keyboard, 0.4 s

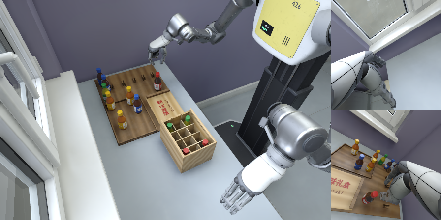R -41 757 978, 0 100 0, -99 0 -16, 15, tips 15 29 134, 17 73 136, 7 47 80, -11 43 71. L 216 632 246, 0 100 0, 81 0 58, 104, tips 9 10 133, 25 -112 135, 7 -113 135, -11 -113 131. Base. Camera 964, 0 76 65, 100 0 0

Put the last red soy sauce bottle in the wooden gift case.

R> f32 w1 z3 thumb 0 -2 0 index 0 3 0
